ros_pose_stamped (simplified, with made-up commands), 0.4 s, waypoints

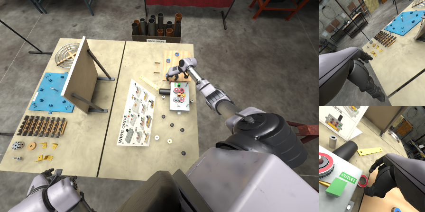R 510 -448 47, 0 0 -100, 75 66 0, 28, tips 14 16 124, 23 76 126, 5 43 74, -11 40 66, -27 38 59. L 380 394 288, 0 0 -100, -78 -63 0, 96, tips 15 12 123, 26 -105 124, 5 -106 125, -16 -106 122, -40 -102 103. Base. Camera 199 -34 842, 24 -21 -95, -66 -75 0
right_pose: {position: {x: 0.5104, y: -0.4480, z: 0.0466}, orientation: {x: -0.412, y: -0.911, z: 0.001, w: 0.001}}
right_gripper: {position: 0.0280}
right_thumb: {thumb_x: 0.0144, thumb_y: 0.0165, thumb_z: 0.1244}
right_index: {index_x: 0.0231, index_y: 0.0755, index_z: 0.1255}
right_middle: {middle_x: 0.0050, middle_y: 0.0435, middle_z: 0.0738}
right_ring: {ring_x: -0.0113, ring_y: 0.0402, ring_z: 0.0658}
right_little: {little_x: -0.0270, little_y: 0.0375, little_z: 0.0592}
left_pose: {position: {x: 0.3796, y: 0.3938, z: 0.2876}, orientation: {x: 0.902, y: -0.431, z: -0.001, w: 0.001}}
left_gripper: {position: 0.0960}
left_thumb: {thumb_x: 0.0150, thumb_y: 0.0120, thumb_z: 0.1231}
left_index: {index_x: 0.0259, index_y: -0.1054, index_z: 0.1244}
left_middle: {middle_x: 0.0050, middle_y: -0.1062, middle_z: 0.1253}
left_ring: {ring_x: -0.0161, ring_y: -0.1063, ring_z: 0.1217}
left_little: {little_x: -0.0397, little_y: -0.1020, little_z: 0.1032}
base: {forward: 0.0000, left: 0.0000, turn_left: 0.000}

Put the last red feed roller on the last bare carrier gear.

right_pose: {position: {x: 0.5084, y: -0.4482, z: 0.0423}, orientation: {x: -0.412, y: -0.911, z: 0.000, w: 0.001}}
right_gripper: {position: 0.0294}
right_thumb: {thumb_x: 0.0145, thumb_y: 0.0149, thumb_z: 0.1244}
right_index: {index_x: 0.0229, index_y: 0.0776, index_z: 0.1255}
right_middle: {middle_x: 0.0050, middle_y: 0.0435, middle_z: 0.0739}
right_ring: {ring_x: -0.0116, ring_y: 0.0402, ring_z: 0.0650}
right_little: {little_x: -0.0273, little_y: 0.0376, little_z: 0.0589}
left_pose: {position: {x: 0.3798, y: 0.3935, z: 0.2873}, orientation: {x: 0.902, y: -0.432, z: -0.001, w: 0.002}}
